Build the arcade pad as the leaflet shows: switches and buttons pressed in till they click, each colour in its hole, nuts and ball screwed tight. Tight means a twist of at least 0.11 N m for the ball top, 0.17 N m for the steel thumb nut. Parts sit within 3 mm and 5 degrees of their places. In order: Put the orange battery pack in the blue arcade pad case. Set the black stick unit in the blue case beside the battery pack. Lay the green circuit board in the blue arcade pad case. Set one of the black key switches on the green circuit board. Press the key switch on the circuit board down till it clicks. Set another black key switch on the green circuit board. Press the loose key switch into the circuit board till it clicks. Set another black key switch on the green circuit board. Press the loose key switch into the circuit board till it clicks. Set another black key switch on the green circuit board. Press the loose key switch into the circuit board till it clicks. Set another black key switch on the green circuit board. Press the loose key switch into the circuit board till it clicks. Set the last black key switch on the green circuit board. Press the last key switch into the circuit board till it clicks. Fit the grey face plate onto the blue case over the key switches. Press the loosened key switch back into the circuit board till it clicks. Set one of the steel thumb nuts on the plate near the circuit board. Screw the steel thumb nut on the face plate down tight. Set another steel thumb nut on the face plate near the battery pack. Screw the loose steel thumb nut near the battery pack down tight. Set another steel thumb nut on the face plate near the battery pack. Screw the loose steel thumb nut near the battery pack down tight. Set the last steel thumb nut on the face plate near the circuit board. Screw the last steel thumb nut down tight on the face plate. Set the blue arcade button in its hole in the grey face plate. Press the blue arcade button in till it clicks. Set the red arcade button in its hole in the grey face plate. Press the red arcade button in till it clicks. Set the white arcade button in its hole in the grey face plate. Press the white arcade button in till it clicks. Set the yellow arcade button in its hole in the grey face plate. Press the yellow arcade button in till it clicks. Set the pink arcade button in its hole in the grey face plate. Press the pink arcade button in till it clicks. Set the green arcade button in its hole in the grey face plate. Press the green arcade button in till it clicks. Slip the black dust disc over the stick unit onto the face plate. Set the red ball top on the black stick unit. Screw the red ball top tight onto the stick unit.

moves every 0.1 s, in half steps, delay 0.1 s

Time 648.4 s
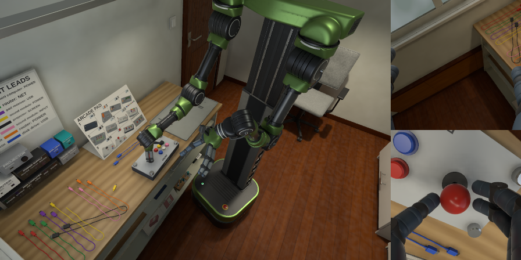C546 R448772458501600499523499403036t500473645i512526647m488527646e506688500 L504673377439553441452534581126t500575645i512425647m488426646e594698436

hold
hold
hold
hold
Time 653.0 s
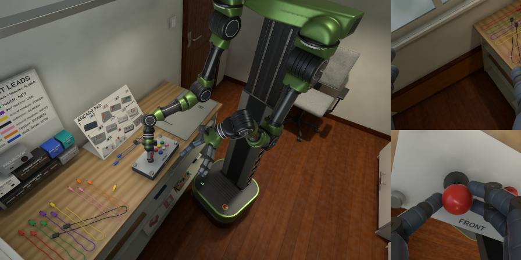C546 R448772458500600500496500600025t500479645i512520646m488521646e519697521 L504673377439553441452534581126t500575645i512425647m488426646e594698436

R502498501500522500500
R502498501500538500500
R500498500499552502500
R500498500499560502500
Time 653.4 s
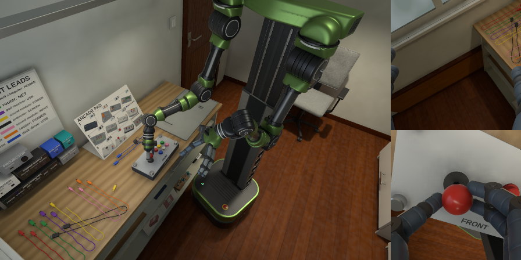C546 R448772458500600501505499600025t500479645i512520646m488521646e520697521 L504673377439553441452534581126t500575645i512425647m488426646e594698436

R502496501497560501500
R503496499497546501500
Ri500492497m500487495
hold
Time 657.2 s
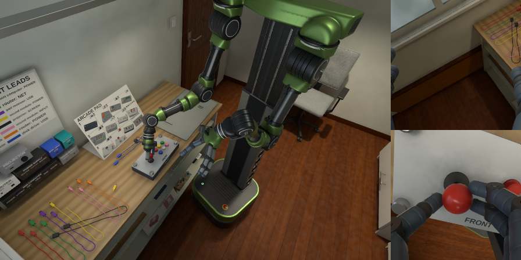C546 R448772458500600501510499599026t500479645i512522646m488522646e520698522 L504673377439553441452534581126t500575645i512425647m488426646e594698436

R501498503499526502500i500488497m500489497
R501498503499524502500t500515495i500487496m500488496
Rt500517494i500486496m500486496
Rt500519493i500484495m500485495
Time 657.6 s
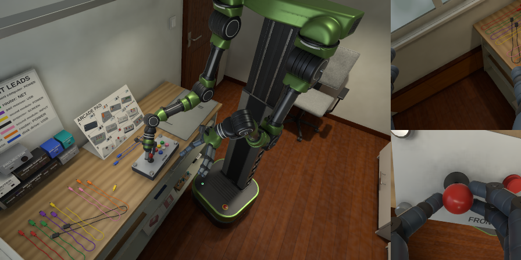C546 R448772458500600500520500598026t500479645i512522646m488521646e522698522 L504673377439553441452534581126t500575645i512425647m488426646e594698436

R502498501500504500500t500520492i500483494m500485495
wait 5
R501498503
R501496503
hold
hold
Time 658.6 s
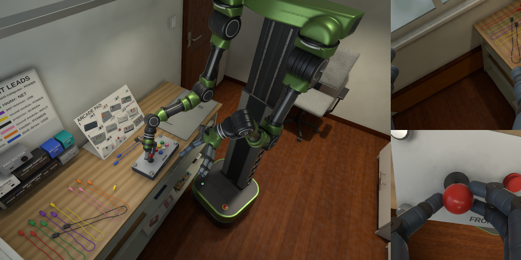C546 R448772458500600500522500598025t500479644i512522646m488521646e522698523 L504673377439553441452534581126t500575645i512425647m488426646e594698436

R501496503500520500500
R501496503500536500500
R501496503500536500500
R502496501
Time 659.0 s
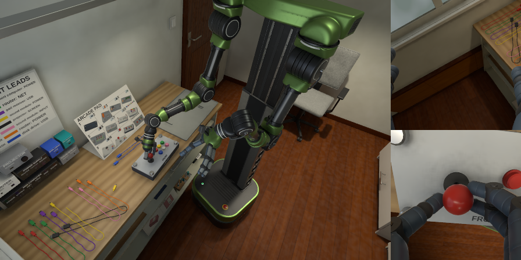C546 R448772459500600500532500595024t500479644i512521646m488521646e523698523 L504673377439553441452534581126t500575645i512425647m488426646e594698436

R503496499499512502500
hold
hold
Rt500518493i500486495m500483494
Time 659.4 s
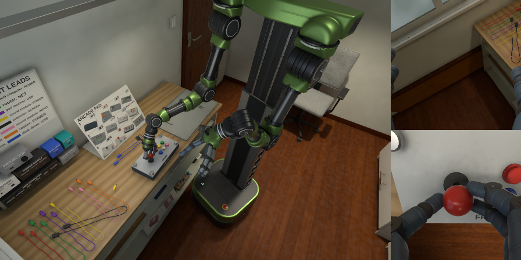C546 R448772459500600500538500593024t500480644i512520646m488522646e524699523 L504673377439553441452534581126t500575645i512425647m488426646e594698436

R500496500t500514495i500489497m500487496
Rt500505499i500496499m500496499
R502494501t500499500i500501500m500501500
R502494501t500498500i500502500m500502500
R504492502t500497500i500503500m500503500
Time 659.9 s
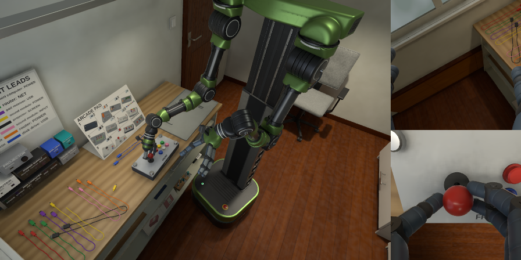C546 R447772458500600500538500592026t500478645i512521646m488523646e524698523 L504673377439553441452534581126t500575645i512425647m488426646e594698436

R503480504t500497500i500504500m500504500
R506464505t500487500i500513500m500512500
R519444516t500480500i500519500m500517500
R537430529t500483500
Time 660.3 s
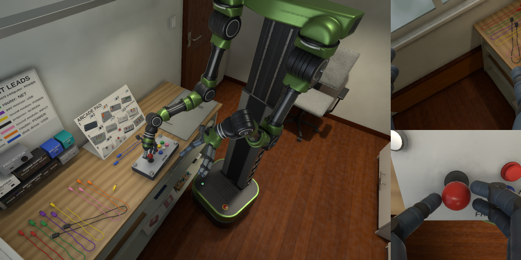C546 R448770458499600500539500592037t500473645i512527646m488528647e525699524 L504673377439553441452534581126t500575645i512425647m488426646e594698436

R557422547i500510500m500509500
R572420558
R578424564
R576432560501500498500
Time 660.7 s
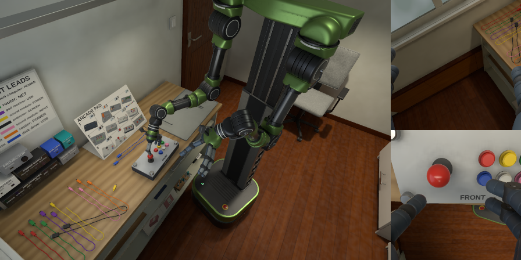C546 R455758464499600500539501592068t500457645i512542646m488542647e533700530 L504673377439553441452534581126t500575645i512425647m488426646e594698436

R562444551
R547458540
R530472525
hold
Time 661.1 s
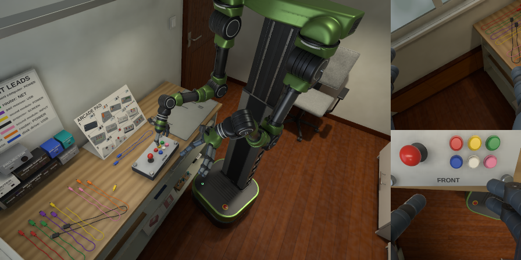C546 R465749473500600500539500592069t500456645i512542646m488542647e544700537 L504673377439553441452534581126t500575645i512425647m488426646e594698436

R508494506
hold
hold
hold
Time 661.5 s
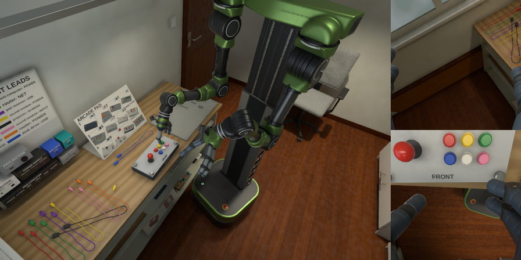C546 R467747474500600500539500592069t500456645i512542646m488542647e545700538 L504673377439553441452534581126t500575645i512425647m488426646e594698436

hold
hold
hold
hold
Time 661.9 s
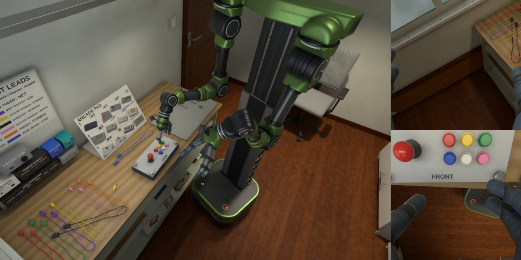C546 R467747474500600500539500592069t500456645i512542646m488542647e545700538 L504673377439553441452534581126t500575645i512425647m488426646e594698436

hold
hold
hold
hold
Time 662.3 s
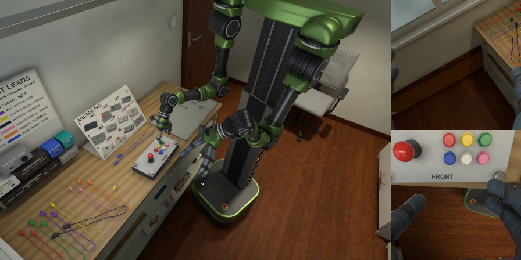C546 R467747474500600500539500592069t500456645i512542646m488542647e545700538 L504673377439553441452534581126t500575645i512425647m488426646e594698436

done
